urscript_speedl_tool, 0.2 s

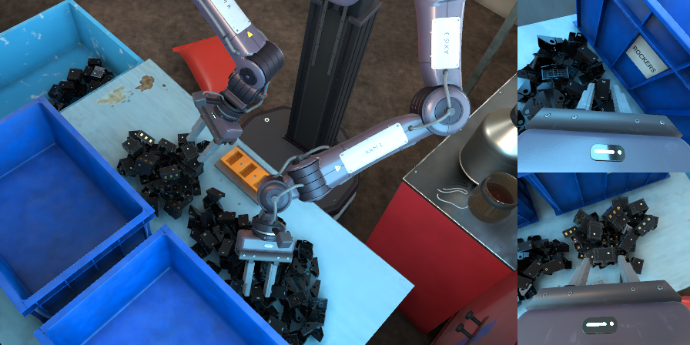R -84 944 656, -52 83 -22, -47 -6 88, 52. L 56 994 337, -13 69 -71, -97 -23 -5, 33. Base. Camera 1043, 5 85 53, 100 -6 0

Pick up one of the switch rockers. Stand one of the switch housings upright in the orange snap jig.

speedl(in_tool([0.000, 0.000, 0.010, 0.00, 0.00, 0.00]), a=5) # right
rq_move(134) # right
speedl(in_tool([-0.002, 0.003, 0.004, 0.00, 0.00, 0.00]), a=5) # left
rq_move(178) # left
set_base([0.000, 0.000, 0.00])
